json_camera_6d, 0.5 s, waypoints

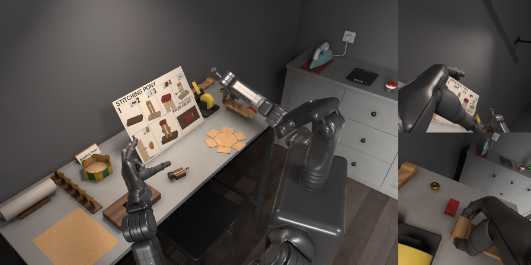R 149 -174 1736, -24 61 75, 69 -44 57, 40, tips 15 20 124, 23 74 125, 6 75 125, -10 41 57, -21 41 52. L -142 62 971, 47 -56 68, 84 52 -15, 96, tips 15 12 123, 23 -106 124, 6 -106 125, -10 -40 66, -21 -39 60. Base. Camera 1000, 0 -79 -61
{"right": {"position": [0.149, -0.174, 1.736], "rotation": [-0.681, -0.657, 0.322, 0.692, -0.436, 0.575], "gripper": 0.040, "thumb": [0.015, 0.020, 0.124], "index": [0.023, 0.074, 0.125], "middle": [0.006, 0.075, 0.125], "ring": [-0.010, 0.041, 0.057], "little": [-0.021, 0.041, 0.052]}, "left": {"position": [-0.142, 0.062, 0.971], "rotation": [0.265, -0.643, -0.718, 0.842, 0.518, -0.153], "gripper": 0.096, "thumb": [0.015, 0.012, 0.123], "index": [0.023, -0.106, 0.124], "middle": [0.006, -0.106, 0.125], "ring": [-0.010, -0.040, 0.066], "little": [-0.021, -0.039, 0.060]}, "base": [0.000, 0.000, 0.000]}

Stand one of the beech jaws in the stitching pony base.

{"right": {"position": [0.085, -0.141, 1.649], "rotation": [-0.705, -0.678, 0.207, 0.576, -0.376, 0.726], "gripper": 0.025, "thumb": [0.019, 0.058, 0.110], "index": [0.021, 0.053, 0.120], "middle": [0.005, 0.055, 0.118], "ring": [-0.010, 0.043, 0.056], "little": [-0.022, 0.042, 0.051]}, "left": {"position": [-0.142, 0.062, 0.970], "rotation": [0.266, -0.641, -0.720, 0.841, 0.519, -0.151], "gripper": 0.096, "thumb": [0.015, 0.012, 0.123], "index": [0.023, -0.106, 0.124], "middle": [0.006, -0.106, 0.125], "ring": [-0.010, -0.040, 0.066], "little": [-0.022, -0.039, 0.059]}, "base": [0.000, 0.000, 0.000]}
